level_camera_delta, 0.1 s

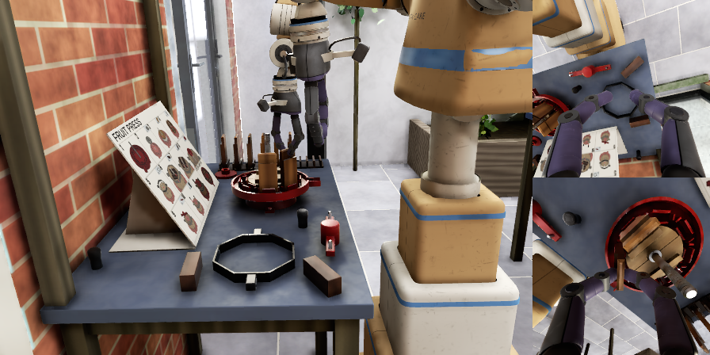R 37 286 1049, 0 100 0, -67 -1 74, 3, tips 0 -11 145, 0 9 146. L 81 166 699, 10 99 6, -29 8 -95, 22, tips 0 19 146, 0 -19 146. Base. Camera 441, -2 32 95, 100 5 0

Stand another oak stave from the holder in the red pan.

R500504501500500500497t500513494i500481491 L500500500500500500501i500499500 B500500500
